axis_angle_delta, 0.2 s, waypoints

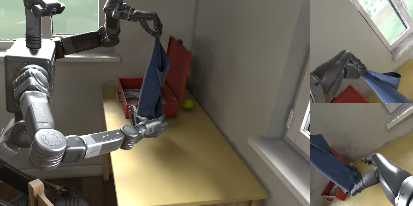R 499 -205 201, 12 98 -18, 99 -12 0, 96, tips 15 -12 123, 21 104 125, 4 106 125, -13 107 122, -28 104 102. L 537 -57 522, 56 -13 -82, -78 26 -57, 0, tips 15 -42 124, 24 -48 125, 5 -48 126, -13 -47 122, -28 -49 109. Base. Camera 225 -1330 818, 22 88 -43, 97 -21 8

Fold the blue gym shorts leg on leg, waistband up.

right position: 0.0 0.0 0.0; rotation: 0.44 0.90 0.06 0.1; thumb: 0.0 0.0 0.1; index: 0.0 0.2 0.0; middle: 0.0 0.0 0.0; ring: 0.0 0.0 0.0; little: 0.0 0.0 0.1
left position: 0.0 0.0 0.1; thumb: 0.3 -2.5 -1.2; index: -0.5 1.4 -0.7; middle: 0.0 0.8 -0.4; ring: 0.0 -0.1 0.0; little: 0.0 0.0 0.0
